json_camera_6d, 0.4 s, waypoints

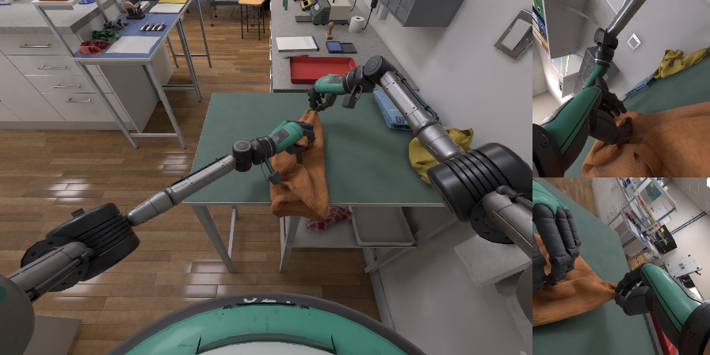R 171 -230 707, -4 36 93, -81 -56 18, 0, tips 16 44 122, 21 58 125, 5 60 124, -12 54 122, -28 56 109. L 123 -103 659, 59 9 80, -58 74 34, 25, tips 15 -27 124, 21 -65 126, 4 -68 125, -13 -66 122, -28 -68 109. Base. Head 0 52. Camera 1415, 0 -59 -80
{"right": {"position": [0.171, -0.230, 0.707], "rotation": [-0.588, 0.747, -0.311, -0.808, -0.561, 0.181], "gripper": 0.000, "thumb": [0.016, 0.044, 0.122], "index": [0.021, 0.058, 0.125], "middle": [0.005, 0.060, 0.124], "ring": [-0.012, 0.054, 0.122], "little": [-0.028, 0.056, 0.109]}, "left": {"position": [0.123, -0.103, 0.659], "rotation": [0.564, 0.663, -0.492, -0.578, 0.743, 0.337], "gripper": 0.025, "thumb": [0.015, -0.027, 0.124], "index": [0.021, -0.065, 0.126], "middle": [0.004, -0.068, 0.125], "ring": [-0.013, -0.066, 0.122], "little": [-0.028, -0.068, 0.109]}, "base": [0.000, 0.000, 0.000], "head": [0.000, 0.908]}

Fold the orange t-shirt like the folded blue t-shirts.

{"right": {"position": [0.172, -0.230, 0.707], "rotation": [-0.588, 0.747, -0.311, -0.808, -0.561, 0.181], "gripper": 0.000, "thumb": [0.018, 0.058, 0.116], "index": [0.020, 0.048, 0.121], "middle": [0.005, 0.055, 0.122], "ring": [-0.012, 0.055, 0.121], "little": [-0.028, 0.056, 0.109]}, "left": {"position": [0.122, -0.101, 0.662], "rotation": [0.565, 0.662, -0.492, -0.600, 0.739, 0.305], "gripper": 0.014, "thumb": [0.015, -0.032, 0.124], "index": [0.021, -0.060, 0.125], "middle": [0.004, -0.061, 0.125], "ring": [-0.013, -0.061, 0.122], "little": [-0.028, -0.062, 0.109]}, "base": [0.000, 0.000, 0.000], "head": [0.000, 0.908]}
